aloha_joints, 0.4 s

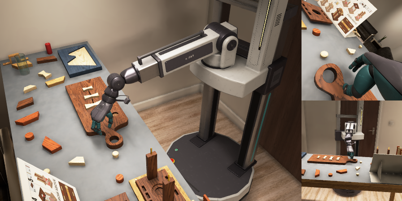R joints 14 81 77 15 -48 -26, 689 -109 73, -2 -1 -100, 100 9 -2, 45, tips 15 16 122, 24 76 123, 6 76 122, -8 31 77, -18 32 69. Torso joints 699. Base. Camera 1156 814 1018, -50 -61 -61, -76 64 -2
[0.244, 1.420, 0.077, 0.254, -0.833, -0.452, 0.48, 0.015, 0.016, 0.122, 0.024, 0.076, 0.123, 0.006, 0.076, 0.122, -0.008, 0.031, 0.077, -0.018, 0.032, 0.069, 0.699, 0.000, 0.000, 0.000]

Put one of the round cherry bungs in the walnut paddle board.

[0.114, 1.429, 0.119, 0.409, -0.912, -0.707, 0.48, 0.015, 0.017, 0.122, 0.024, 0.077, 0.123, 0.006, 0.078, 0.123, -0.009, 0.031, 0.078, -0.018, 0.032, 0.071, 0.699, 0.000, 0.000, 0.000]
